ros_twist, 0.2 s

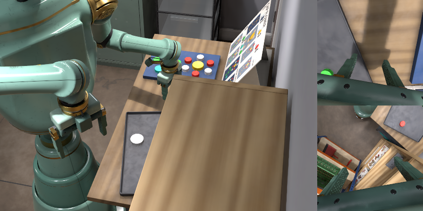R 482 -93 478, 0 0 -100, 0 100 0, 110. L 143 446 89, 0 -1 -100, -36 93 -1, 60. Base. Camera 1225 -389 1348, -58 42 -70, 61 79 -3

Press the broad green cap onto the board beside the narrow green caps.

right_twist: {linear: {x: 0.000, y: 0.000, z: 0.000}, angular: {x: 0.00, y: 0.00, z: 0.00}}
right_gripper: {position: 0.110}
left_twist: {linear: {x: 0.210, y: -0.102, z: -0.001}, angular: {x: 0.00, y: 0.00, z: 0.00}}
left_gripper: {position: 0.060}
cmd_vel: {linear: {x: 0.000, y: 0.000}, angular: {z: 0.00}}
